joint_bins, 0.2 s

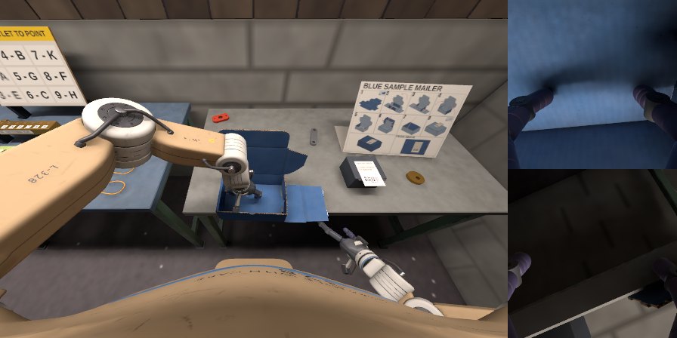R joints 1 55 -87 105 54 -22 -16, 283 -304 762, 79 16 -60, 13 90 41, 112, tips 0 -65 146, 0 64 146. L joints 82 -6 -117 79 -59 -16 77, 389 33 818, 23 -4 -97, 15 99 -1, 72, tips 0 45 145, 0 -44 146. Torso joints 552. Base. Head 0 54. Camera 87 -2 1411, 58 0 -81, 0 -100 0

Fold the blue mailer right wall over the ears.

136 151 128 150 109 135 139 225 128 129 128 128 128 128 128 128 128 128 128 128 128 147 128 128 128 128 128 128 128 128 128 128 128 128
